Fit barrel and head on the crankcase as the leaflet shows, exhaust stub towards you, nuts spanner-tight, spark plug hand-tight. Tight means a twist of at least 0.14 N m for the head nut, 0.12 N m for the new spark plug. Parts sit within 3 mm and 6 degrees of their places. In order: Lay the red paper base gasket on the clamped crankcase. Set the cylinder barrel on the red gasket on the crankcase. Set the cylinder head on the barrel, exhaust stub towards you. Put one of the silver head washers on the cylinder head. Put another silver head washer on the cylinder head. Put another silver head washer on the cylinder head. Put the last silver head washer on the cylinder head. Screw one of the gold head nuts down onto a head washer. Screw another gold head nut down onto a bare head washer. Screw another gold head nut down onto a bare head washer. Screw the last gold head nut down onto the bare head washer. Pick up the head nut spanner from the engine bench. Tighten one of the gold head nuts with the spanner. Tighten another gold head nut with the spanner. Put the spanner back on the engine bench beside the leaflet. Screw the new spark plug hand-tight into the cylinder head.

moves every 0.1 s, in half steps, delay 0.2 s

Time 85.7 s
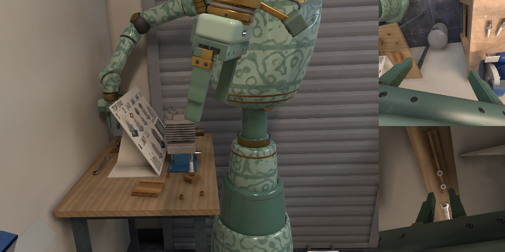C518 R413594554496600500600504498027e447481586 L505523356477597511459501409110e582472384

R500550515
R499538504
R500520500
R500504500
hold
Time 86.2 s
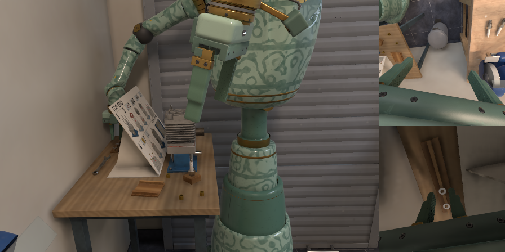C518 R412607559493600500600507498027e449492583 L505523356477597511459501409110e582472384

hold
R500514498498498500500
R499528494498496500500
R499528496
R500520498
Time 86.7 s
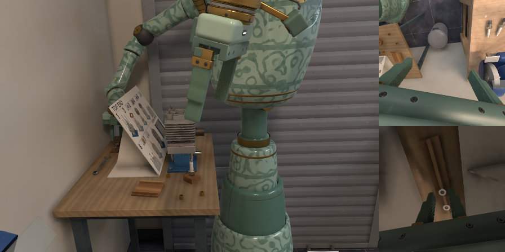C518 R412610559493600499600507499027e450494582 L505523356477597511459501409110e582472384

hold
hold
hold
R500500500
R500500500500500500483
hold
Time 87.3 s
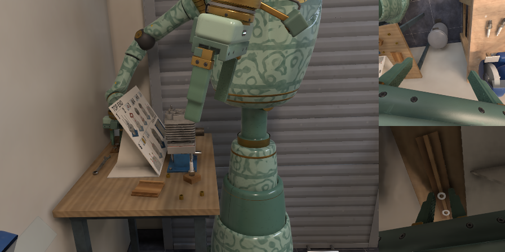C518 R412613559492600499600508500027e451498579 L505523356477597511459501409110e582472384

hold
hold
R500498500500500500495
R500498500500500500504
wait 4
R500486502
R500468500
R501448496
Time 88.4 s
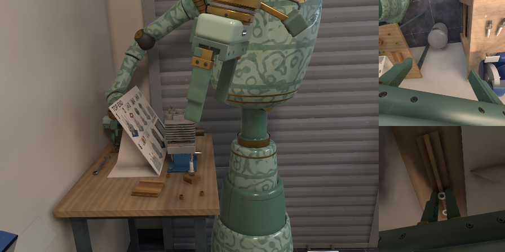C518 R412613558493600499600507500015e451498579 L505523356477597511459501409110e582472384

R503434489
R505420472500500494500
R507410453500500492500
R508408442499500490500
R508406440499500490500e485446498
